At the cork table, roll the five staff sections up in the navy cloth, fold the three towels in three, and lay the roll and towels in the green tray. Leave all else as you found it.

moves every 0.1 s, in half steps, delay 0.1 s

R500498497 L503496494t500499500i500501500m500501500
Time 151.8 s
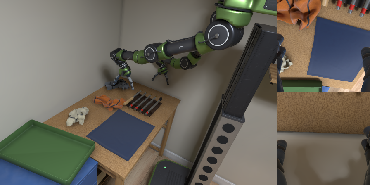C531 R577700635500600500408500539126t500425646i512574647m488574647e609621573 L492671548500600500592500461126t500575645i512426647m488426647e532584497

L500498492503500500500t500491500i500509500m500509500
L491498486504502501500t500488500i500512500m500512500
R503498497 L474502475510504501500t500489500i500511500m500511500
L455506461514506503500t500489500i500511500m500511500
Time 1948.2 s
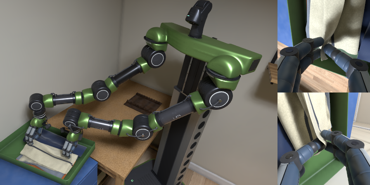C531 R372712438478579443470439426000t500494646i512504648m488505647e460648487 L428711420477590462534544583000t500508647i512492648m488492649e522656425

R511512523508500497500 L511516525507500499500
R511512523508500497500 L513516524
R511512520508500497500 L511516523504500499500
R510508516 L510514521504500499500
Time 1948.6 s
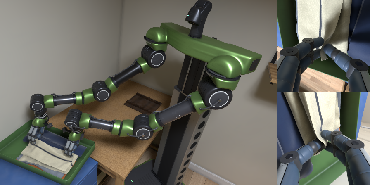C531 R373714441479582447469443424000t500494646i512504648m488505647e460649488 L430714423478591465534541585000t500508647i512492648m488492649e523657425

R507506513504500499500 L509510517
R507504510504500499500 L507506510503500500500
hold
hold
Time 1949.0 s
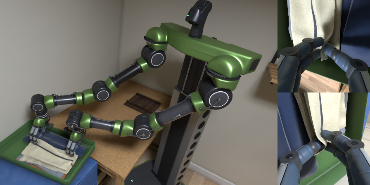C531 R374716443480584449469445422000t500494646i512504648m488505647e461649488 L431716426479592467534539585000t500508647i512492648m488492649e523658426

L503498500
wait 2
R503492497 L503492497
R501488493499500501500 L503486494497500500500
R500480486 L500476489494500503500
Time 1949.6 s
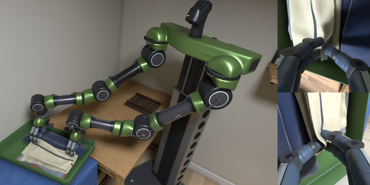C531 R374716443480584450469446422000t500494646i512504648m488505647e461649488 L431715426479592467534539585000t500508647i512492648m488492649e523658426

R496472479496500501500 L497466483492500503500
R494464472496500501500 L497458477490500504500
R493460468494500503500 L497450475489500506500
R494460469 L498452473489500506500
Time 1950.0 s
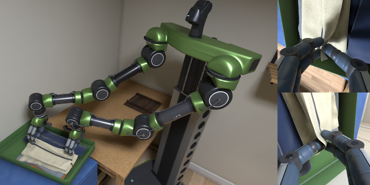C531 R372711439479583448469444423000t500494646i512504648m488505647e460647487 L430710423477590462534544583000t500508647i512492648m488492649e523657426

R494462472496500501500 L498456476490500504500
R497470480496500501500 L498466482492500503500
R499480484 L500476489
R501488493 L500486494
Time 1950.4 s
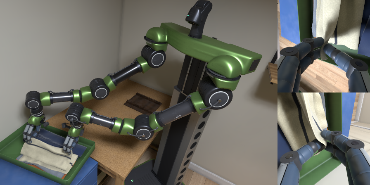C531 R371705435478581446470442425000t500494646i512504648m488505647e458643485 L429703419475587457533549581000t500508647i512492648m488492649e523657426

hold
hold
L504498499
hold
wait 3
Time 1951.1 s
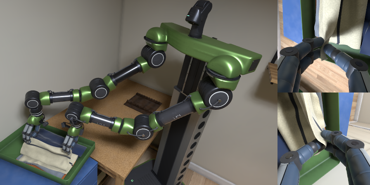C531 R371705434478581445470441425000t500494646i512504648m488505647e458643484 L429702419475587457533549581000t500508647i512492648m488492649e523657426

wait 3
Rt500519489i500485492m500486493
Rt500500496i500503497m500503497
Rt500482499i500516499m500519499
Rt500481500i500522500m500521500
Rt500478501i500522500m500520501
Rt500489501i500513500m500510501
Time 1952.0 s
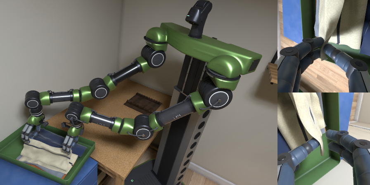C531 R371705434478581445470441425019t500481645i512516646m488519646e458643484 L429702419475587457533549581000t500508647i512492648m488492649e523657426

Rt500495500i500505500m500504500
hold
hold
hold
R503482511t500501500
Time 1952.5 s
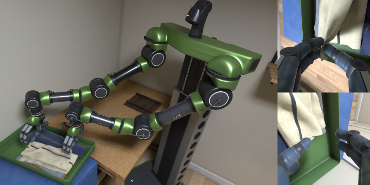C531 R371705434478581445470441425041t500470645i512528647m488528647e458643484 L429702419475587457533549581000t500508647i512492648m488492649e523657426

R502464527
R500444542
R499434550
R499442544
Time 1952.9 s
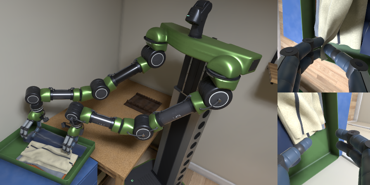C531 R370699439478581446470441425040t500471645i512528647m488528647e458645486 L429702419475587457533549581000t500508647i512492648m488492649e523657426

R500460528
R503480514
hold
hold
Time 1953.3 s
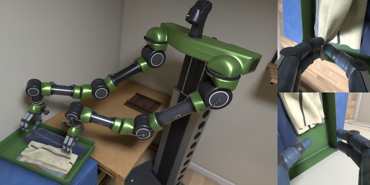C531 R370693444478581445470441425040t500471645i512528647m488528647e458646489 L429702419475587457533549581000t500508647i512492648m488492649e523657426

hold
L504500501
L503502503
L504508504501500499500
L504512507503500500500
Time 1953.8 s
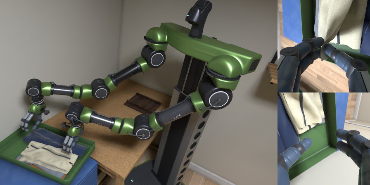C531 R370693444478581445470441425040t500471645i512528647m488528647e458646489 L429702419475587457533549581000t500508647i512492648m488492649e523657426

L506516508504500499500
L507520510504500499500
L507520510506500497500
L506522511507500499500
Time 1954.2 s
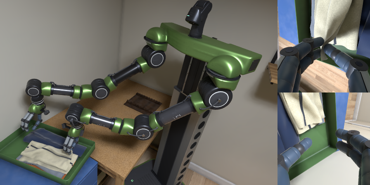C531 R370693444478581445470441425040t500471645i512528647m488528647e458646489 L429705421476588459533547582000t500508647i512492648m488492649e523657426

L506520511507500499500
L506520511
L507520513504500499500
L509520514506500497500
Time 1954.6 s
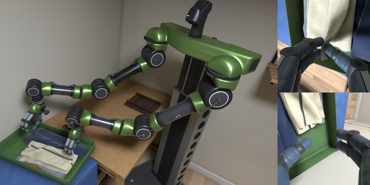C531 R370693444478581445470441425040t500471645i512528647m488528647e458646489 L430709423477589462533544583000t500508647i512492648m488492649e523658426

L506520514507500499500
L506520514507500499500
L506518511
L506516511504500499500
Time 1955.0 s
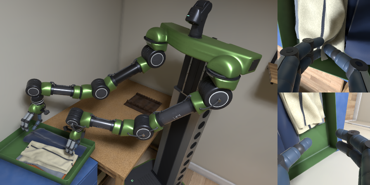C531 R370693444478581445470441425040t500471645i512528647m488528647e458646489 L430713425478591465534541585000t500508647i512492648m488492649e523658426

L506512508
L506506506
L506502503503500500500
L504500501
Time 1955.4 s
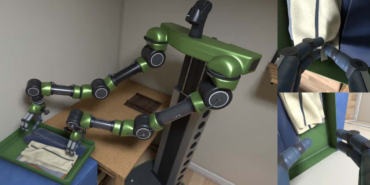C531 R370693444478581445470441425040t500471645i512528647m488528647e458646489 L431716427479592466534539585000t500508647i512492648m488492649e524658427

hold
L501498499500500500500
hold
hold
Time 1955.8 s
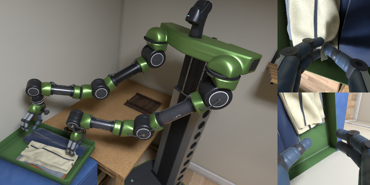C531 R370693444478581445470441425040t500471645i512528647m488528647e458646489 L431716427479592467534538586000t500508647i512492648m488492649e523658426

hold
Lt500476487i500519491m500520490
Lt500494495i500503496m500503496
Lt500516498i500484498m500484498
Lt500522499i500481499m500479498
Lt500524500i500477500m500478499
